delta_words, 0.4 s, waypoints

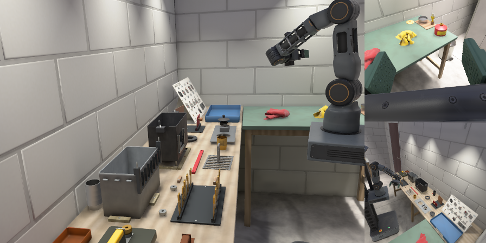R 579 119 1640, 77 7 63, 63 -20 -75, 94. Base. Camera 594, -1 26 97, 100 4 0

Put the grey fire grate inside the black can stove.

R left 30 down 22 near 14 tipnear 6 ccw 1 tipleft 4 close 40
